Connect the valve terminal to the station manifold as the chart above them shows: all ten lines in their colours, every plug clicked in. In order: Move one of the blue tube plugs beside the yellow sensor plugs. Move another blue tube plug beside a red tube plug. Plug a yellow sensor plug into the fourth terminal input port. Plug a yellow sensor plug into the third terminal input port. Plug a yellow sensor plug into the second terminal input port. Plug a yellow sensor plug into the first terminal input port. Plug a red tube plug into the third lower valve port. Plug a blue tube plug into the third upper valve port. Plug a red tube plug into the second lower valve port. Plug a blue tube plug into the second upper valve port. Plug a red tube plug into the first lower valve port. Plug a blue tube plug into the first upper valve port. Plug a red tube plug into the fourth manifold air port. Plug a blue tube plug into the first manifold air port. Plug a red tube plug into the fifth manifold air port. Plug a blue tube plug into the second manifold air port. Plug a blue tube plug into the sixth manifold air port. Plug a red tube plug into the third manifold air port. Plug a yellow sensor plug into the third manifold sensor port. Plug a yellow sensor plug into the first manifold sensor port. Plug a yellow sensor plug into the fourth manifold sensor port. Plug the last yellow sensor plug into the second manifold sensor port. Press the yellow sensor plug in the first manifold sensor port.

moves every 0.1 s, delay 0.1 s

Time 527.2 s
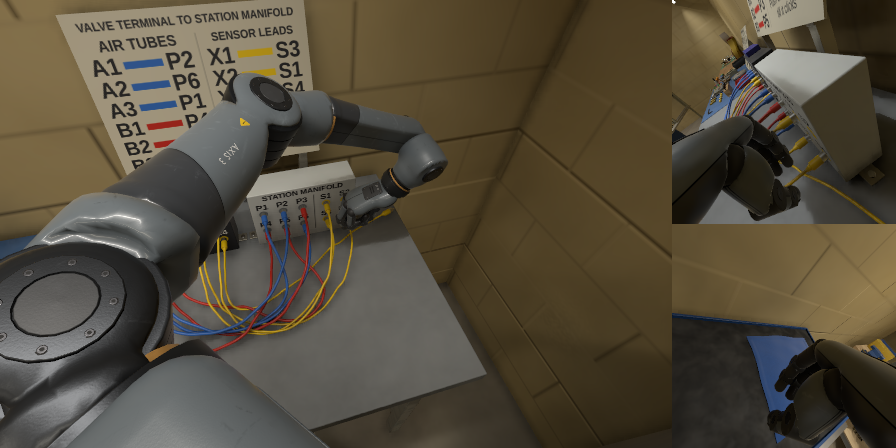C548 R632583225499600500583501444022t517527623i525566624m506566625r487540567e593529152 L513639378494599509599506510022t517473623i525433625m506434625r487460567e476551341 E535548

L525497499500519499500
L525500504500519499500
L524502508499518499500
L522504511499518499500
L520506514500519499500
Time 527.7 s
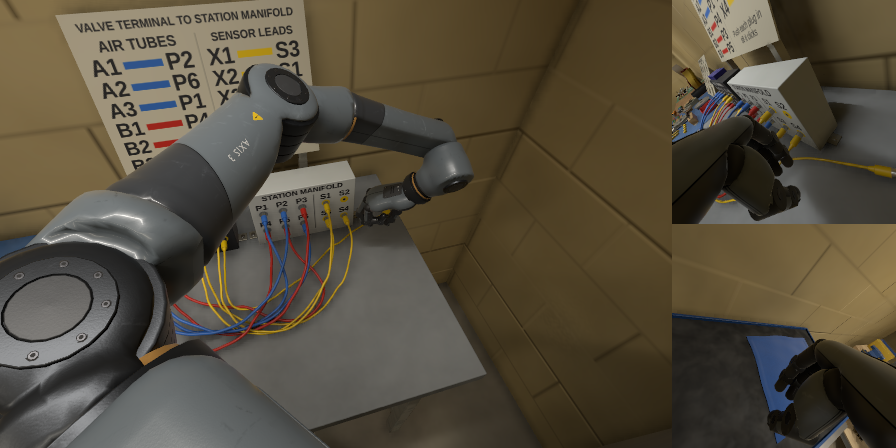C548 R632583225499600500583501444022t517527623i525566624m506566625r487540567e593529152 L526639380498600509597504476022t517473623i525433625m506434625r487460567e482551339 E535548

L518508517500519499500
L515509519500518498500
L511510521500518498500
L508511522500519499500
L505513522500519499500
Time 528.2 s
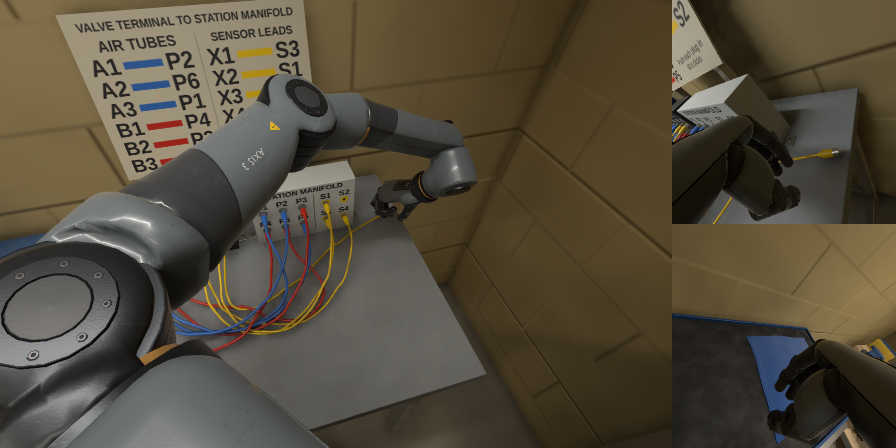C548 R632583225499600500583501444022t517527623i525566624m506566625r487540567e593530152 L535643390503600508583502444022t517473623i525433625m506434625r487460567e486553337 E535548

L502513522500518498500
L500512522500517498500
L498510518500514498500
L498508513500510499500
L499504508500506499500
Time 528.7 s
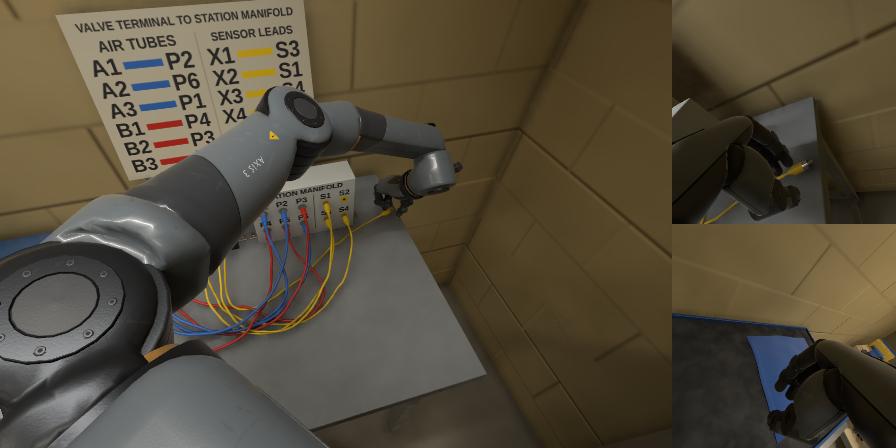C548 R632583225499600500583501444022t517527623i525566624m506566625r487540567e593529152 L536650400506600505562500422022t517473623i525433625m506434625r487460567e483557338 E535548

L499502503
hold
hold
hold
L499501502
L498503504
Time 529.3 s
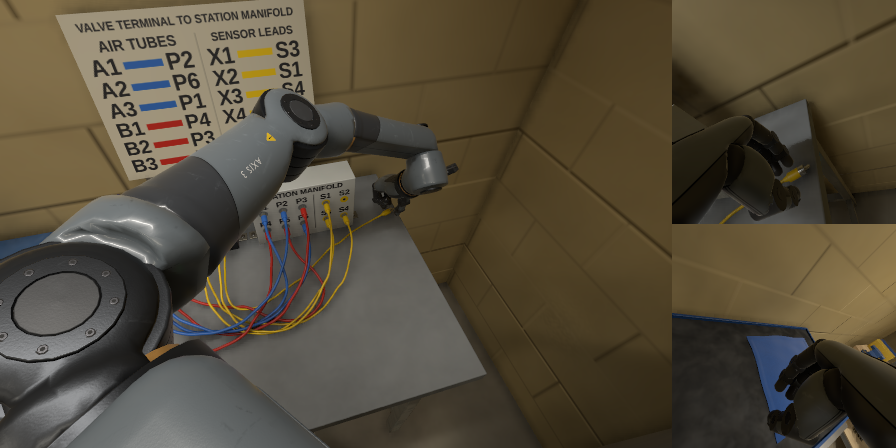C548 R632583225499600500583501444022t517527623i525566624m506566625r487540567e593529152 L536650402507600505559500419022t517473623i525433625m506434625r487460567e483557338 E535548

L497506507
L496508508500501500500
L497510507
L498511504
L499511502
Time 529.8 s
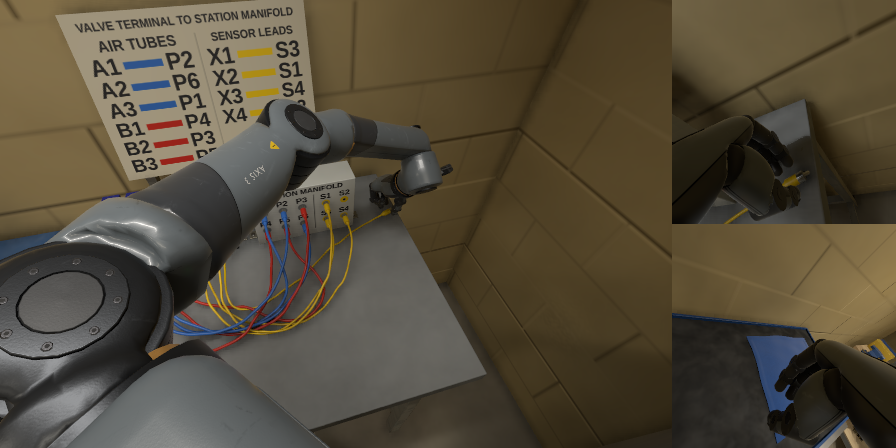C548 R632583225499600500583501444022t517527623i525566624m506566625r487540567e593530152 L534655405507600505559499419022t517473623i525433625m506434625r487460567e484562337 E535548

L500509500
L500508500
L499505500
L500504499
Lm500498501
